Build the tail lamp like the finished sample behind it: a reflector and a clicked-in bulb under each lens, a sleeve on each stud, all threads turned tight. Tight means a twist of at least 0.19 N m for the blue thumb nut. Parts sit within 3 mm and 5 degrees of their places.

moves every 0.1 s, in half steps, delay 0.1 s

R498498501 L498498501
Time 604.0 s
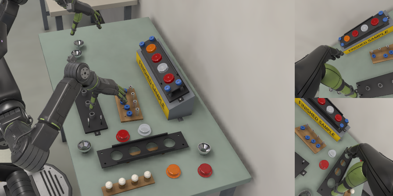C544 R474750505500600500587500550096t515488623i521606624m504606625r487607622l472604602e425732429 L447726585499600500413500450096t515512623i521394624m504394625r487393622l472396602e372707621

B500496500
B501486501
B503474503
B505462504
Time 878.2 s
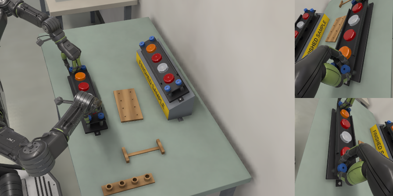C544 R452795526499600500513501599016t514531624i524561625m506562626r490543556l478542551e427742432 L424795603500600500417500556016t517468624i525437625m506437625r490457556l478458551e341747659

R498496498500576498500 L498496500502572500500
R496496498500576498500e494474511 L498496500500570500500
R496496498498578498500e514494520 L498496500500572500500
R498496498498584500500e530502534 L498496500502578500500
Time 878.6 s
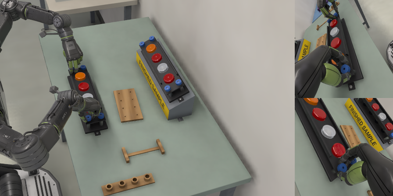C544 R452795526499600501565500576016t514531624i525561625m506562626r490543556l478542551e423734432 L424795604500600500457501590016t517467624i525436625m506437625r490457556l478458551e348753659

R498496500498590498500 L496498498502582500500
R498496500498596498500 L496498498502588502500t499476490i496516494
R498494500500600498500 L496498498502592502500e583502466
R498496500500600498500 L496498498502594502500
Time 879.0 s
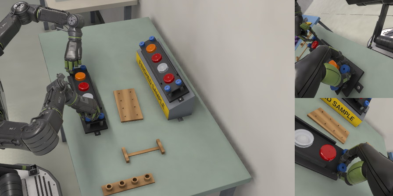C544 R452795526499600500598501518016t515531624i525561625m506562626r490543556l478542551e429730443 L424795603501600500518500598016t516467624i524436625m506436625r490457556l478458551e361755655

R498496500500602500500 L496498498502594500500e572486457
R498494500500602500500 L496498498502594500500
R498494498500602500500e498470596 L496496498502594500500e560492455
R498496498500602500500 L496496498500594500500t502475490i498514495e552480454
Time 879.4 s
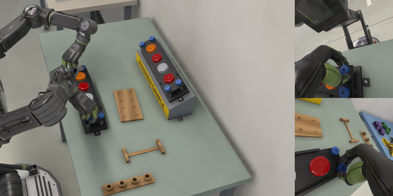C544 R452795526499600501578501437016t515531624i525561625m506562626r490543556l478542551e432720470 L425795603500600500582500557016t514468624i524437625m506437625r490457556l478458551e380753644

R496494498500600498500 L496498498500592500500e535440450
R496496498500600498500 L496498498502592500500e525418445
R496496498500590500500t503520493i498490496m499488495e500502548 L494496499502584500500t502481494i498509497m500508497e514430451
R498494498500548500500t501506499i499497499m500497499 Lt500494498i499503499m500502499
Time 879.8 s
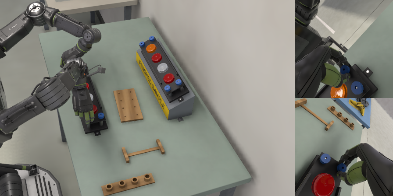C544 R452795526500600500524500403016t515531624i525561625m506562626r490543556l478542551e433719481 L425795603500600500600500501016t514469624i524438625m506437625r490457556l478458551e385743636

R496494498500498500500t500499500i500502500m500502500 L494496499500498500500t500501500i500499500m500498500
R496496499500446500500t500498500i500504500m501504500 L496498499500450498500t500502500i500496500m500496500e488500513
R498496500500406500500t500496499i500505500m500505500 L496498499500414498500t500505500i500494500m500494500
R498496500500390500500t499493499i499508500m500508499r500499502l500499501e492492436 L496498499500398500500t501506499i500493500m500494500r500502503l500501501e465502534
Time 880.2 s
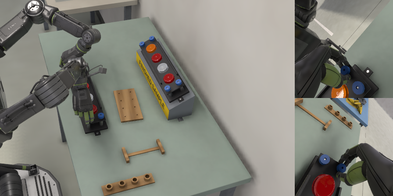C544 R452794526500600500537500407022t516527625i525564625m506565626r490543556l478542551e432718482 L424795603500600500599500513023t514473624i524435625m506434625r490457556l478458551e385739634

R498498500500390500500r500498506l501498505 L498500500500396500500t501506499i500496500r500502507l500502505
R500498500500390500500t500498500i499503500m500503500r500499504l500498504e494510408 L500498500500398500500t501502500r500502506l500501504
R500500498500390500500r500497504l501499506 L500498500498398500500m500500501r500500502l500501502e434528558
R498500498500390500500r500498504 L498498500498398500500r500500502l501502503
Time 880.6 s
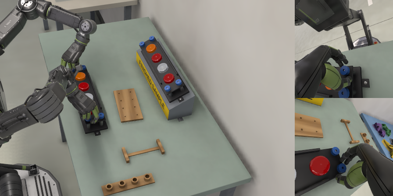C544 R452794526500600500594500465035t515522624i524571625m506571625r490541561l478540555e430718466 L424795603500600501562500578034t515478624i524430625m506429625r490460562l478460555e375739642

R498498498500392500500l501499504e489556384 L498498500498400500500r500500502
R498498498500396500500l500500502 L498496498500406498500e422516540
R498498498500402500500r500501501l500500501 L498496498500410498500r500500502l500500501
R498500498500410500500r500501501 L498498500498416500500r500500502l500499501
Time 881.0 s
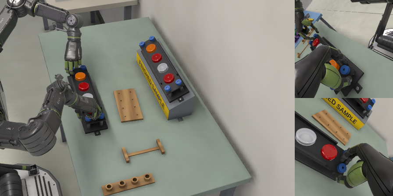C544 R452794526500600500590500543034t515522624i523571625m506571626r490539564l479539559e428729442 L424795603500600501494499600033t515478624i524430625m506430626r490460564l479462558e359744653

R500500498500416502500r500501501 L498496500498422500500e440486510
R500500498500418502500 L498496498500426500500l500499501
R500498498500418500500r500500501e511562479 L500498498500426500500
R500498498500416500500e523574493 L500498498498426500500e461466493
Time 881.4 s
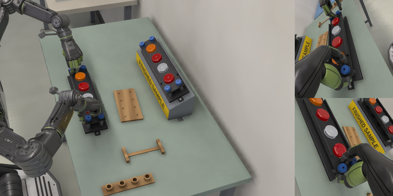C544 R452794526499600500548501588034t515523624i523571625m506571626r490540565l479539560e426741431 L424795603500600501440499580033t515478624i524430625m506430625r490460566l478461559e346742656

R500500498500418500500 L498498498498426500500m500499499
R498500500502420500500 L498496498500428500500m500499499
R496498499500422500500 L498498498500430500500m500499500
R498500500500422500500 L498498498500430500500e508470485
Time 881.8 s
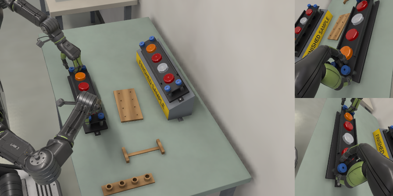C544 R452794526499600500490500599034t515523624i523571625m506571626r490540566l479539560e431752432 L424795603500600501407500537033t515478624i524430625m506429625r490460566l478461559e339733654

R498500500500420500500 L498498500498426500500e523496495
R498498502500416500500 L500498502498424500500e536506499
R498498502500408500500 L500498502500416500500e558500489
R500498500500398500500 L500498500500404502500
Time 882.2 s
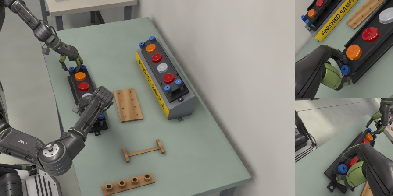C544 R452794526500600500434500575034t515523624i523571625m506571626r490540566l479539560e438754442 L424795603500600500401500483033t515478624i524430625m506429625r490460566l478461559e343730651

R500500500500390500500 L500500498498398502500
R498500498500388500500 L500498498498398500500
R496498498500390498500e519488587 L498498498500398500500e580456426
R498496500500392498500t500503500i500496500m500496500e506456577 L498498498500400502500t500497500i500502500m500503500
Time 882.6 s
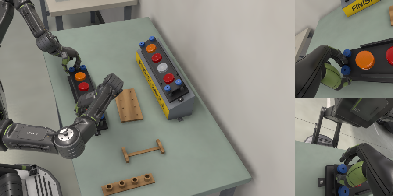C544 R452795526500600500400500504034t515523624i523571625m506571626r490540566l479539560e446756460 L424795604500600500439500420033t515478624i524430625m506429625r490460566l478461559e360723641

R498496500498422498500t500512500i500488500m500487500e499454556 L498498500500428502500t500489500i500511500m500512500
R498498500498462500500 L498500500500464500500t500489500
R498498500498486500500t500501500i500494500m500494499e498490512 L496500499500488500500t500499500i499500500m500501500
Rt500508498i499497499m500497498r500500499 L496498499500496500500t501492498i499501499m500503498r500500499l501500499
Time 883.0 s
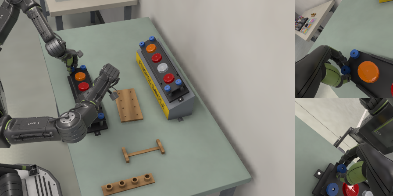C544 R452794526500600500409500458020t516527625i524561626m506562626r490540566l479539560e447749472 L424795603500600500479500402019t515471625i525437626m506437626r490460566l478461559e370718631

Rt501519494i499493497m500492496r500500497l500500497 Lt502482493i498507497m500508495r500500497l501500497
Rt501522493i499492497m500491496l501500497 Lt502481494i498509497m500509496
R496498499500504500500t501522492i499491496m500491495r500500497 L498498500500504500500i498510497m500509497r500500497l501500497
R496498499500536498500r500500497l501501498 L498496500500532500500r500500497
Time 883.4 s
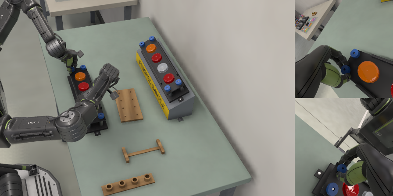C544 R453794526500600499410500457017t516529624i524561625m507561625r490540563l479539557e447748472 L424795603500600500480500402017t515469624i524436625m506437624r490460563l479461557e371718630

R496498499500576498500t501524492i498490497m499489495r500500497l500500498e492500451 L498496500500570500500r500500497l500500498
R496498499502598498500t502525491i498490497m499488495r500500497l500500498 L498496500500590498500r500500497l500500498
R496498499502604498500t503527490i498489496m499487494r500500497l500500498e482500421 L498496500500596498500e427534567
R498498500500604500500l500501498 L498496500500596498500t500482494r500499497l500499498
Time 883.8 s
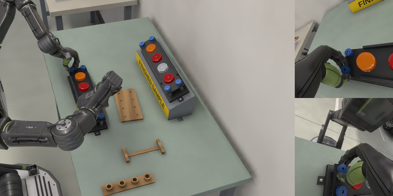C544 R452795526501600500401501512017t515529624i524560625m507562625r490540560l479540554e445748463 L424795603499600500434500425017t516469624i523437625m506438625r490460560l479461554e362722639

R498498500500604500500r500501498l500501498e467494415 L498496500500594498500t500481493i499510497
R498498500502602498500t504527490l500501498 L498496500500594500500
R500498498502600498500 L498496500502592500500t501480493m500509496r499499499l500499499e442556541
R500498498500596500500t505527489r499501499l500501499 L498496500502588498500t501479493i498511497m500510496
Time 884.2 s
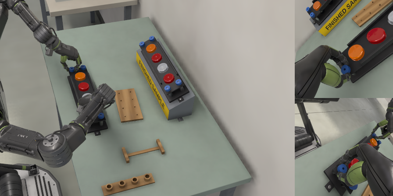C544 R452795526501600499437501578016t514529624i524559625m507562625r490541557l478541552e438748445 L424795603499600500401499486017t516469624i524437625m506437625r490459557l479460552e347733652

R500498498500592498500e457484444 L498496500500584498500t501477491i498512496m499511495l500499499
R498496498500578498500 L498496500500572498500t501475490i498513495m499512494r500499499e489550519
R498496498502554498500t505526491m498485494r500502499 L498496500500550498500
R498496498500534500500 L500496500500532498500r500499499e505530509
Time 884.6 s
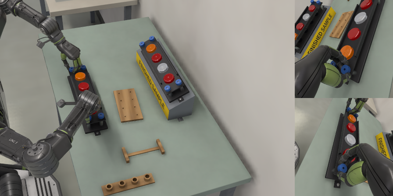C544 R452795526500600499494501600016t515530624i524560625m507563625r490541557l478542551e430745433 L424795603500600500409500541016t515468624i525437625m505438625r490458556l478459551e340744658

R498496498500528500500 L500496500502526500500t501481493i498510497m500509496r500499499
R500498498500528498500 L498496500502524500500e509524505
R500496498498526498500 L498496500500524500500t501478492i497512497m500510496
R498496498498526500500 L498496500500524500500e507522505
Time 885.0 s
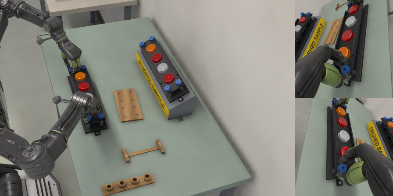C544 R452794526500600500516500599016t516531624i524561625m505562625r490543556l478542551e427743431 L424795603500600500419500558016t516468624i525437625m505438625r490457556l478458551e342749659

R498498498500528500500t502525490i497487495 L498496500500526500500t500479493i498512496
R498496498500540498500e488474500 L498498500500536500500t500477491i498513495m500512495
R498496498498560498500 L498498500502554500500t500480493i498512496m500510496e531516498
R498498498498574500500e498472516 L498498500502568500500t501476490i497514495m500512494
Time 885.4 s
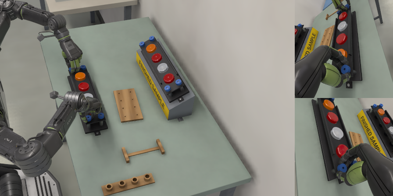C544 R452795526500600499548500588016t516531624i524561625m505562626r490543556l478542551e424737431 L424795603500600500441500581016t515468624i525437625m505437625r490457556l478458551e346754660

R498496498500580500500e517496524 L498498500502574500500t501479492i497512496m500511495
R501496496500586500500e529496538 L498498500502578500500t501476490i497514495m500513494
R498496498500592498500 L498498500500584500500
R498496498498600498500 L498498500500590500500t501476491
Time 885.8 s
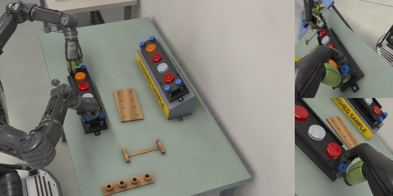C544 R452795526499600500591501542016t517531624i524562625m505562626r490543556l478542551e429734439 L424795603500600500495500600016t515468624i524436625m505437625r490457556l478458551e358756657

R498496498498604500500e521440604 L496498499502594500500t500484494i499510496m501509496
R498496498500604500500 L496498499502596500500t500484495i499510497e578494460
R498496498500604498500t500525490m501486493 L496498499502596500500e570488457
R496496498498604498500e502464605 L496498499502594500500t502482494
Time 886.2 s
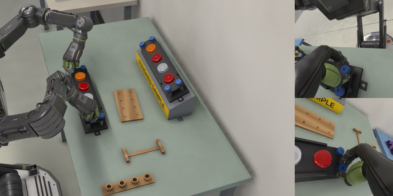C544 R453795526499600500597501476016t517531624i524561625m505562626r490543556l478542551e432725456 L425795603500600500554500584016t513468624i525437625m506437625r490457556l478458551e371756651

R496496498500606500500e498472596 L496498499502596500500t503481493e556478455
R496496498500606500500 L496498499500596500500t503480493m500510496e545450451
R496496498500604500500 L496498499502596500500t503478492i498510496m500511495e529424447
R494496497500602500500e496496560 L496498499502596498500t504476491i497511496m499512495e521420444
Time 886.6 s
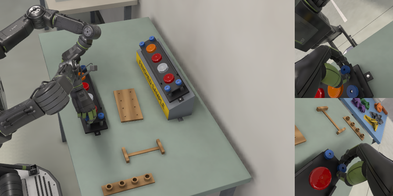C544 R453795526500600500551500414017t516530624i524561625m507562626r490543556l478542551e433719476 L425795603500600499596500528016t513469624i525438625m506437625r490457556l478458551e383750641

R494496497500576498500t500513496i499493498m499493497e490490543 L496498499500572500500t502487496i499506498m500506497e511442459
R494494497500530498500t500501500i500501500m500500501 L496498501500528500500t499500500i500500501m500500501
R496494499500476500500t500498500i500503500m500502500 L496498501500478500500t499502500i501498500m501497500
R496496499500426502500t500497500i500504500m500504500 L496498501500432500500t500503500i500495500m500495500e486506518
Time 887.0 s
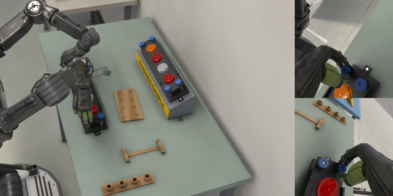C544 R453795526500600500513500401020t516528625i524562625m507563626r490543556l478542551e432718485 L424795603500600500600500491019t513471624i525437625m506437625r490457556l478458551e386738633

R498498500500398502500t499494499i500508500m500509499r500499502l500499501 L496500499500406500500t501506500i500492500m500493500r500501502l500501501
R498498500502388502500t499495500i500508500m500507500r500500504l500500503e491494430 L498498500500398500500t503506500i499494500r500503503l501503503e461502537
R500498500502388500500t499497500i500505500r500499503l500499504 L500498498498396500500t503504500i499497500r500502506l501502505
R498498500500390500500t499500500r500498506 L500498498498396498500t502501500r500501504e439516553
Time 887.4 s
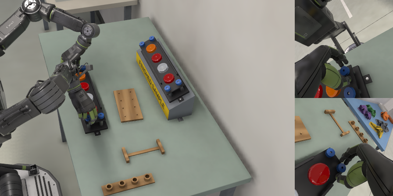C544 R452794526499600500583500445034t516522624i524571625m507571626r490542559l478541554e430717469 L424795604500600501578500563033t515478624i524430625m506430625r490460559l479461554e377739641

R498498498500390500500r500498505l501498504 L498498498498398498500l500500502e430532559
R498498498500390500500r500499505 L498496500498398500500t500499500r500500502l500500502
R498498498500392500500r500500502l501499503e489556386 L498496500500400500500
R498500498500396502500r500500502 L498496498500406500500r500500502e421508536
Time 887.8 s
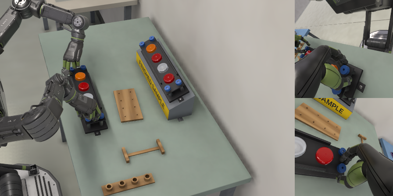C544 R452794526500600499599500514034t515523624i524571625m507571626r490540565l479539558e429724451 L424795604500600500522500598033t515477624i524430625m506429625r490460562l478461557e366743650

R498498498500402502500r500500501 L498496498498412498500r500500502l500500502
R500500498500410500500l500500501 L500498500498418498500r500500502
R500500498500416500500 L500496500498422500500r500500502
R500500498500418502500e506558472 L498498498498424500500l501500501e449476501
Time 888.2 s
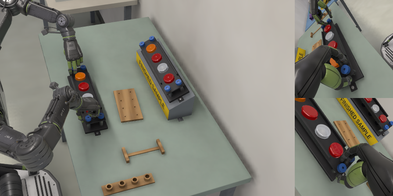C544 R452794526500600499566501575034t515523624i524571625m507571626r490540566l479539559e426736433 L424795603500600501459500591032t515477624i524430625m506430625r490460565l478461559e350744656

R500498500500418502500e518566486 L498498498500426500500
R500500500500418500500e526568499 L498498498500426500500m500499500
R498500498500420500500e529562510 L500498498498428500500
R498500498500422500500 L498496498498430500500
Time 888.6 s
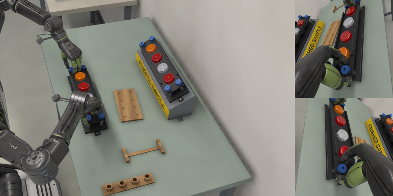C544 R452794526500600499505501600034t515523624i524571625m507571626r490540566l479539560e431753431 L424795603500600500413500550033t515477624i524430625m506429625r490460566l479461559e339734654

R498500500500422500500 L496498498500430502500e503464480
R498498500500420500500 L498498498500428502500e517486490
R498498502500418500500 L500498500500426500500e533502496
R498500502500414500500 L500498502500420500500e547506496
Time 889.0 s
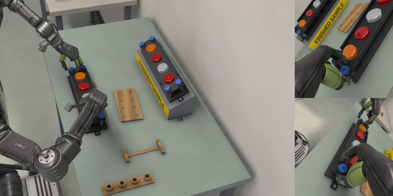C544 R452794525501600499454501589034t515523624i524571625m507571626r490540566l479539560e436756437 L424795603499600501400499506033t515477624i524430625m506429625r490460566l479461559e340730652

R498500500500402500500 L500498500498410500500e565488480
R498498500500394502500 L500500500498402500500
R500498500500390502500e532498593 L500498498500398500500
R498498500498390500500 L500498498500398502500
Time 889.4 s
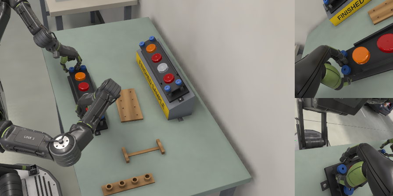C544 R452794526500600500406500535034t515523624i524571625m507571626r490540566l479539560e444757453 L424795604500600500419500442033t515477624i524430625m506429625r490460566l479461560e353727647

R498498500498392498500e515476585 L498498498500400502500e576462427
R498498500498406498500t500507500i500492500m499491499e501450567 L496498499500412500500t500492500i500507500m500508500
R498496498498440500500t500511500i500489500m499487499e495452540 L496498499500444500500t500489500i500511500m500512500
R498496500500472500500t500511500i499489500m500492500 L498498500500476500500t500491500i500508500m500508500
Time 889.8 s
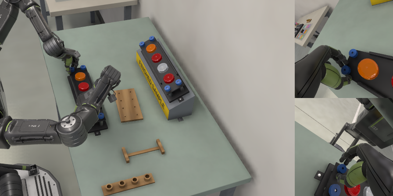C544 R452794526500600500407500463026t515526624i524567625m506566625r490540566l479539560e447752470 L424795603500600500473500404025t515473624i524434625m506433625r490460566l479461560e369719633

R498498500t500498500i499495500m500495500 L498500500500492500500t500494498i499502499m500502498r500500499l500500499
Rt500507498i499498499m500496498 Lt502483494i498505497m499506496r500500497l500500498
Rt501518494i499493497m499492496r500500497l500500498 Lt503474489i498511496m499511494l501500497
Rt501523493i499492497m500491496l501500497 Lt503476490r500500497
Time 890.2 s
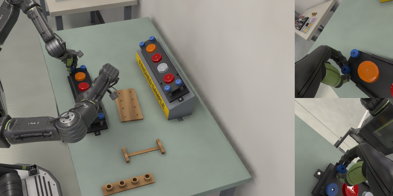C544 R452794525500600500410500457019t515527625i524561625m506561625r490540566l479539559e447749472 L424795603500600500479500402018t515469624i523436625m506436625r490460564l479461558e371718630

Ri499492497m500491496r500500497 Lt503476491i498513496m500512495r500500497l501499497
Rr500500497l501501497 Lr500500497
R496498501r500500497 Lr500500497l500500498
Rm499490496r500500497l500500498 Lt503475490m500511496r500500497l500500498
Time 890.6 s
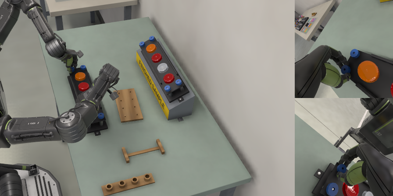C544 R452794526500600500410500457017t515529624i524561625m506561625r490540562l479540556e447749472 L424795603500600500479500402016t515469624i524437625m506437624r490460560l479460555e371718630

Rt502521493i498491497r500500497l500500498
Rt502524492i498490497m499489495l500500498
Rt503527490i498489496m500488494r500501497l500501498 Lr499499498l500499499
Rt503528489i497488496m500487494l500501498 L498498500500502500500
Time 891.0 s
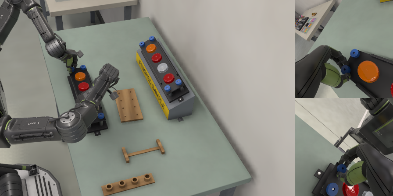C544 R452794526500600500410500457017t515529624i524561625m505560625r490540559l479540553e447749472 L424795603500600500479500402016t515468624i524437625m506437625r491460558l479460553e371718630

R496498501500530500500e496494483 L498498500500528500500
R496498501500574498500r499501499l500501499 L498498502500566500500r500498499l500499499
R496498499500598498500e488498434 L498496502500590498500
R496498499502604500500 L498496500500596498500
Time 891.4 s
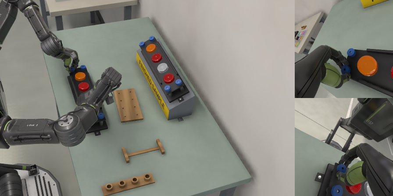C544 R452794526501600500400501491017t516529624i523561625m506560625r490541556l478541551e446748468 L424795603499600500449500414016t516468624i524437625m506437625r490458556l478459551e367720635

R498498500502604500500r500502499e475500414 L498496500500594500500e423544567
R498498500500604500500 L498496500500594500500
R498498500500604498500t502527490e461494414 L498496500500594498500
R498498500502602498500t501526491m500488495 L498496500500592498500
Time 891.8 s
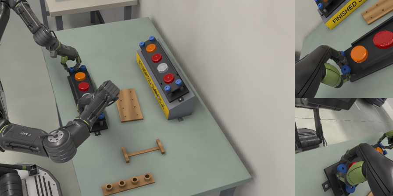C544 R452794526501600499429501570017t515529624i523561625m506560625r490543556l478542551e439748446 L424795603499600500403499476016t516468624i524437625m506437625r490457556l478458551e347733652

R498498498502596498500t502528489m500487494e455490428 L498496500500588498500e454548530
R498498498502590500500t502525491i499489496m499488495 L500496500500584498500
R498498498500586500500t503528490i498487496m499486494 L500496500500580498500e491556521
R498498498500584498500e462472467 L500496500502576500500e509568521
